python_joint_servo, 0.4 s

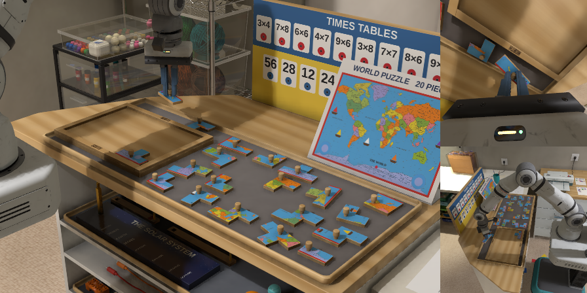R joints -12 43 96 0 41 -27, 619 122 87, 0 0 -100, -64 77 0, 10. Torso joints 506. Base. Camera -355 -1034 667, 63 64 -44, 71 -71 0
arm.servo_j([-0.214, 0.748, 1.673, 0.004, 0.721, -0.479])
arm.gripper.move(0.010)
torso.move(0.506)
base.move(0.000, 0.000, 0.000)

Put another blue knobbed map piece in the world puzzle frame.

arm.servo_j([-0.130, 0.591, 1.920, -0.003, 0.637, -0.084])
arm.gripper.move(0.006)
